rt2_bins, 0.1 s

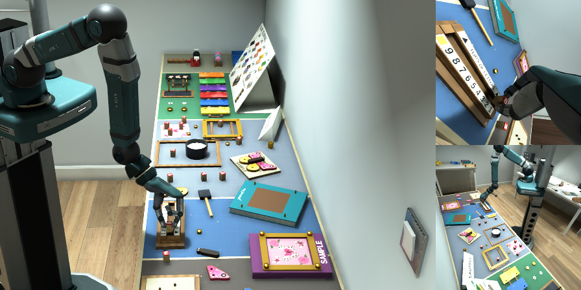R 520 52 63, 27 -35 -90, 79 61 0, 5, tips 15 31 124, 16 59 126, 6 44 72. Base. Camera 1319 -933 1017, -48 73 -48, 83 55 1

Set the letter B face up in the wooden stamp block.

0 128 128 126 128 128 128 249 128 128 128 128 128 128 128 128 128 128 128 128
